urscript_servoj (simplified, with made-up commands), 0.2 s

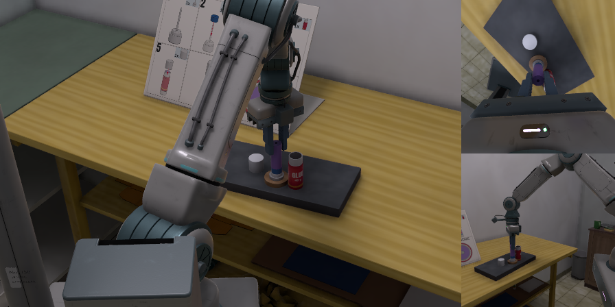R joints 35 42 22 95 -20 47 -33, 577 -176 117, 0 0 -100, 50 -86 -1, 23. Torso joints 566. Base. Camera -708 -140 993, 82 4 -57, 1 -100 -5
servoj([0.6039, 0.7377, 0.3921, 1.6608, -0.3571, 0.8205, -0.5843])
rq_move(202)
set_torso([0.566])
set_base([0.000, 0.000, 0.0000])

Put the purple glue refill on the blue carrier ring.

rq_move(142)
set_base([0.000, 0.000, 0.0002])
